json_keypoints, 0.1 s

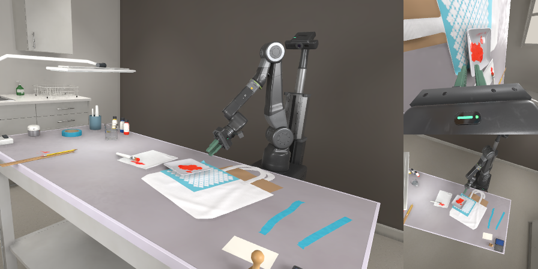R 407 -206 67, 76 -21 -62, 59 -17 79, 18. Camera 1458 490 450, -79 -57 -23, -59 80 7
{"arm": {"points": [316.5, -180.0, 140.7, 396.1, -202.6, 51.8, 418.6, -208.9, 81.5]}}

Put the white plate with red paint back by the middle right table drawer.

{"arm": {"points": [323.7, -180.7, 136.6, 403.5, -202.6, 47.7, 426.0, -208.7, 77.5]}}
